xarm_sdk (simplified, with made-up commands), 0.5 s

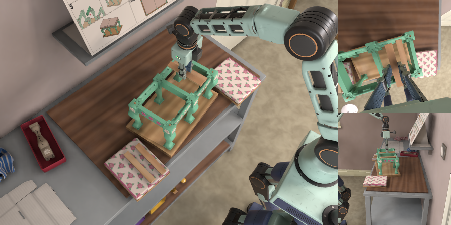R 568 -57 1011, 5 -14 -99, -3 -99 13, 22. Base. Camera 204 609 1966, 28 -44 -85, -82 -57 2
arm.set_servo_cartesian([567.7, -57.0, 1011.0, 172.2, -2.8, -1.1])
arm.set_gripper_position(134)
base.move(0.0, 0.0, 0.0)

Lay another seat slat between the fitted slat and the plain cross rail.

arm.set_servo_cartesian([574.6, -48.5, 999.9, 172.6, -3.2, -1.1])
arm.set_gripper_position(0)
